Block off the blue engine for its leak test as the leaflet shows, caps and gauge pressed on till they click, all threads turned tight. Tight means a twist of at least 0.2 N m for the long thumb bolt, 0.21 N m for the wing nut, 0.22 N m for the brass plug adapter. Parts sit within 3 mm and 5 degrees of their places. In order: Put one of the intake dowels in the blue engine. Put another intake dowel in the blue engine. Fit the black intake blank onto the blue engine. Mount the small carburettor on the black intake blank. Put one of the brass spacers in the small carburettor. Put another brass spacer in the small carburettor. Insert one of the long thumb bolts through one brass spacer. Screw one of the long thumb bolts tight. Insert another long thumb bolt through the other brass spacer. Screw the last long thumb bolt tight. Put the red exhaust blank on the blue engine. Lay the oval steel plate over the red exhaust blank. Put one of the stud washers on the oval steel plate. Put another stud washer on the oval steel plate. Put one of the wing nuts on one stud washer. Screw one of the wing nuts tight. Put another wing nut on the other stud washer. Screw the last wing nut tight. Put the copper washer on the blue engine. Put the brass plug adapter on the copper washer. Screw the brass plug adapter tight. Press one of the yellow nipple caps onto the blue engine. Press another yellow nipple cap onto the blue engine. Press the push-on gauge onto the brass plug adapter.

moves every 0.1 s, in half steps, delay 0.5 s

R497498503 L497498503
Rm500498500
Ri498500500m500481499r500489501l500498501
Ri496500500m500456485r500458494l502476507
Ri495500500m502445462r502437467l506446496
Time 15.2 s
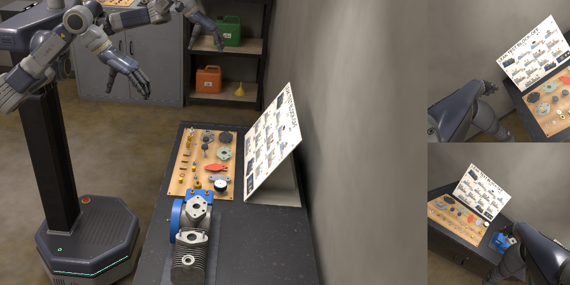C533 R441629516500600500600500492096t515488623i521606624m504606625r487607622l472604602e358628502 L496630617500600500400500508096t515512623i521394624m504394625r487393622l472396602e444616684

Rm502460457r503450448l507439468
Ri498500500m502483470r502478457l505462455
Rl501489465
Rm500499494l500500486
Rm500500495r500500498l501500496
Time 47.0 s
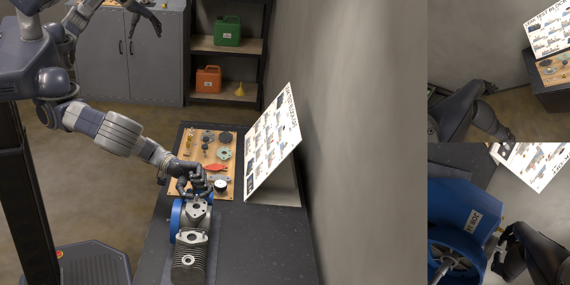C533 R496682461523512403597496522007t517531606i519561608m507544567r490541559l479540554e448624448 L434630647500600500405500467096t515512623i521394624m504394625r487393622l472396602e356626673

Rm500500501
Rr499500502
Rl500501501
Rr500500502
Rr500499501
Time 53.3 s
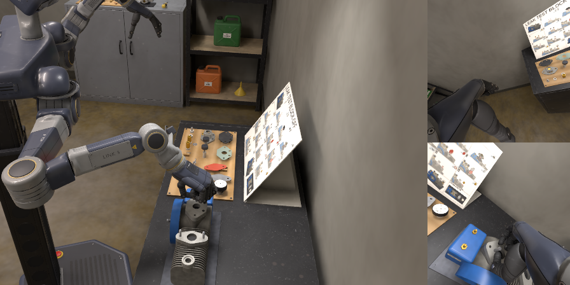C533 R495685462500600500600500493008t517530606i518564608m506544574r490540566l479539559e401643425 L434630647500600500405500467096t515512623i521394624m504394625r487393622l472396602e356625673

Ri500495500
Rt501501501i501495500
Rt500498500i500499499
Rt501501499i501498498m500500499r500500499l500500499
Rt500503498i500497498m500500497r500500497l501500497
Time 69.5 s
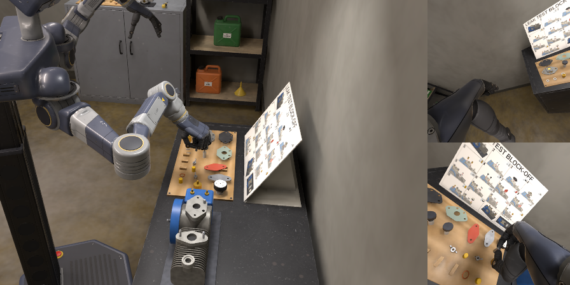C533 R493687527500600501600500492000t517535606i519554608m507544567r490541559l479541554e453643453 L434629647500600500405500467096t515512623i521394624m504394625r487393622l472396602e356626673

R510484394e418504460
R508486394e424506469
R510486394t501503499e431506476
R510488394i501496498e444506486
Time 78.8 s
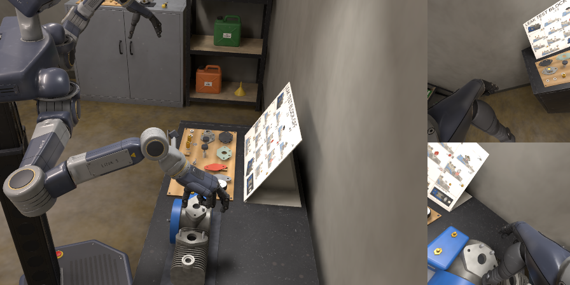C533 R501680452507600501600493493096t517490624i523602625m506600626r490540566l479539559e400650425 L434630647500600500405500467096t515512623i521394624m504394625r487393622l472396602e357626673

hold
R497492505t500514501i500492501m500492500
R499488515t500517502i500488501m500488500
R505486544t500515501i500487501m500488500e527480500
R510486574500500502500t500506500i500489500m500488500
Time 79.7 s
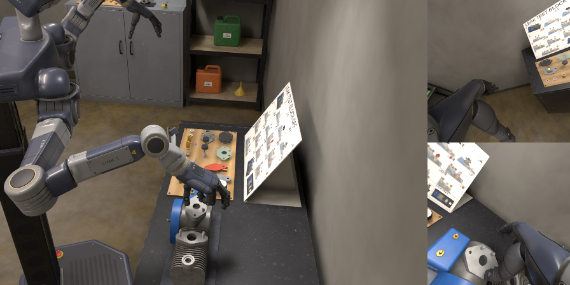C533 R501679454507600501600493493080t515501624i524596625m506596625r490540566l479539559e401650425 L434630647500600500405500467096t515512623i521394624m504394625r487393622l472396602e357626673

R512508602t500503500i500498500m500498500e582486531
R512510604t500498500i500499500m500499500e587490543
R512512604e584494547
R512512604500500502500e584494556
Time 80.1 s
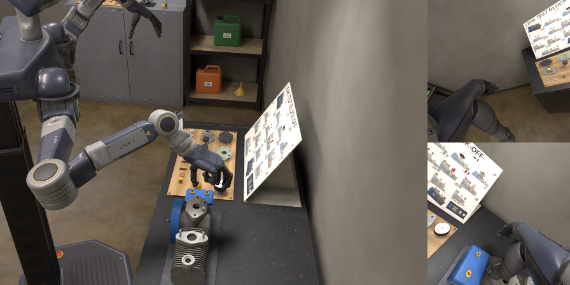C533 R504678475506600501600494493068t515506625i524588626m506589625r490540566l479539559e413646427 L434630647500600500406500467096t515512623i521394624m504394625r487393622l472396602e357626673

R512514602
R512516602
R512518602500500500500
R512518602e564500580
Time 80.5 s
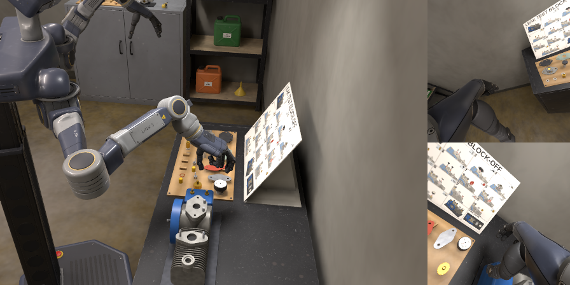C533 R508680498505600501600495493064t515508625i523587626m506587625r490540566l479539559e431643434 L434630647500600500405500467096t515512623i521394624m504394625r487393622l472396602e357626673

R512518602500500500500e560494587
R511518600500500502500
R511520600
R511520600
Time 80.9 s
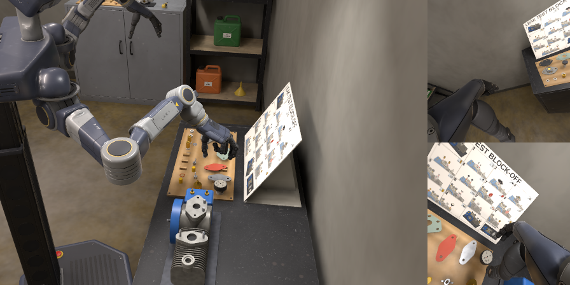C533 R511684520503600501600497493065t515506625i523587626m506587625r490540566l479539559e448643447 L434630647500600500405500467096t515512623i521394624m504394625r487393622l472396602e357626673

R511524600500500500500e529502598
R511524600
R513524597
R511530598500498500500
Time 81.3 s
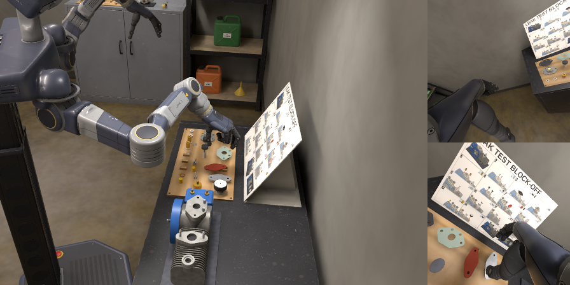C533 R514688543502600500600498493065t515506625i523587626m506587625r490540566l479539559e462643466 L434630647500600500405500467096t515512623i521394624m504394625r487393622l472396602e357626672

R511532598e498512603
R512534596502500500500e490510604
R513542589e482514604
R509548582500500500500e472518600
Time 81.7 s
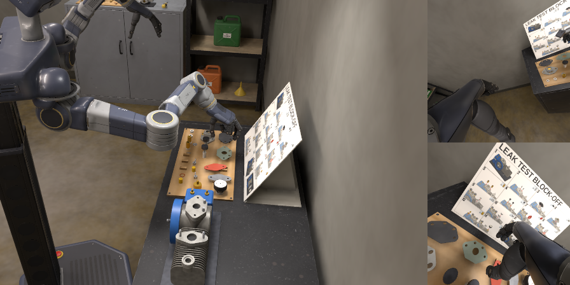C533 R517693565501600500600499493066t515506625i523587626m506587625r490540566l479539559e468644487 L434630647500600500405500467096t515512623i521394624m504394625r487393622l472396602e357626673

R506542554e475518573
R504532526e484510538
R503516503e493508514
R500504498502500500500e497504505
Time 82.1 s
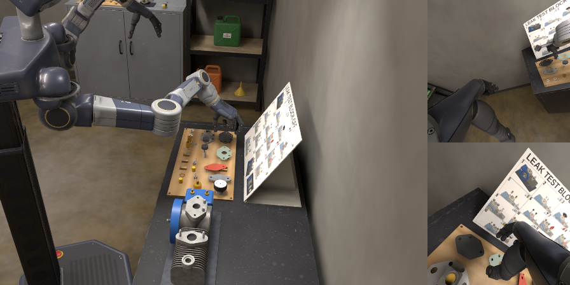C533 R520701586500600500600500493066t515506625i523587626m506587625r490540566l479539559e468647510 L434630647500600500405500467096t515512623i521394624m504394625r487393622l472396602e356626673

hold
hold
hold
hold
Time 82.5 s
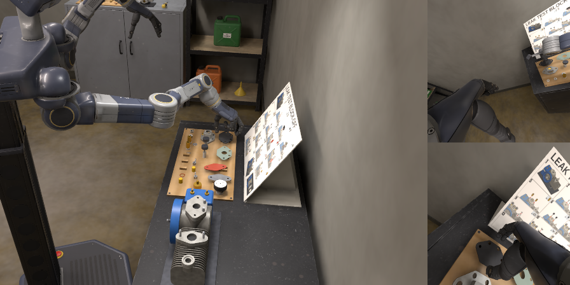C533 R521710597500600499600500493066t515506625i523587626m506587625r490540566l479539559e463650526 L434630648500600500406500467096t515512623i521394624m504394625r487393622l472396602e356626673

R499498496
R501496494
hold
hold
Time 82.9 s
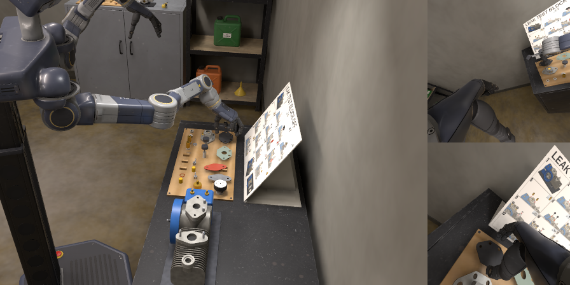C533 R521710597500600500600500493066t515506625i523587626m506587625r490540566l479539559e463650526 L434630647500600500405500467096t515512623i521394624m504394625r487393622l472396602e356626673

hold
R495516497
R495530497
R495528497
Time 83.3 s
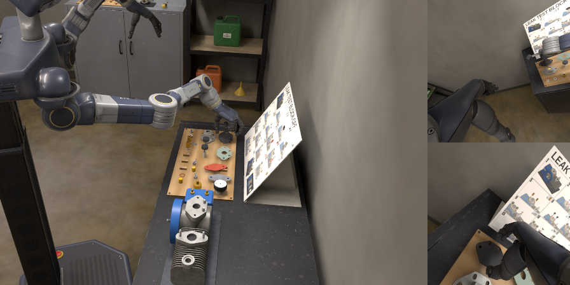C533 R522710597500600500600500493066t515506625i523587626m506587625r490540566l479539559e463650526 L434630647500600500405500467096t515512623i521394624m504394625r487393622l472396602e356626673

R497516497
hold
hold
hold
Rt500505500i500496500m500495500
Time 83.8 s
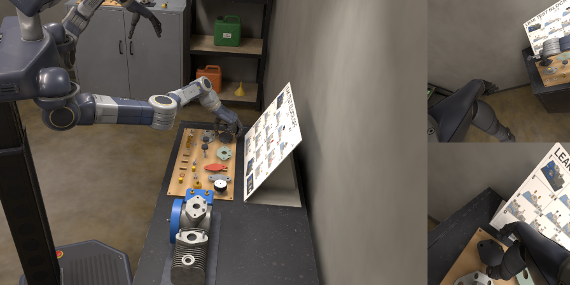C533 R521713597500600500600500493066t515506625i523587626m506587625r490540566l479539559e463652526 L433630647500600500405500467096t515512623i521394624m504394625r487393622l472396602e356626673

hold
Ri500496500m500495500
Rt500504500i500495500m500495500
Rt500504500m500495500
Rt500499500i500495500m500501500
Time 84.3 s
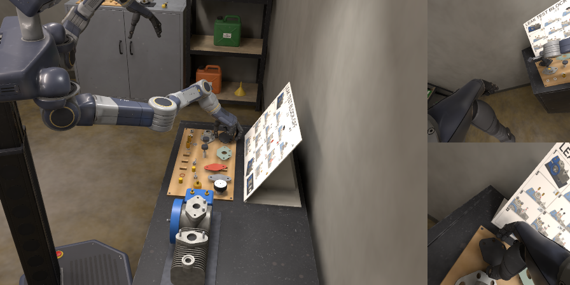C533 R521715597500600500600500493065t515506625i523587626m506587625r490540566l479539559e463653526 L434630647500600500405500467096t515512623i521394624m504394625r487393622l472396602e356626673

Rt500504500i500499500m500499500
Rt500508499i500499499m500497499r500500497l500500498
hold
Ri500497500m500496499r500500497l500500497
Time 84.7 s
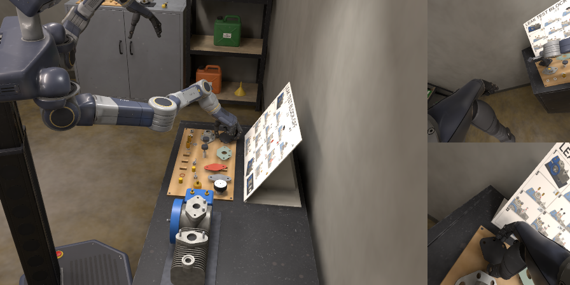C533 R521715597500600500600500493056t515510625i523581626m506581626r490540566l479539559e463653526 L434630647500600500405500467096t515512623i521394624m504394625r487393622l472396602e356626673

Ri500496500m500495499r500500497
Rt500506500l501501498
Rr500500497l501501498
R500494498
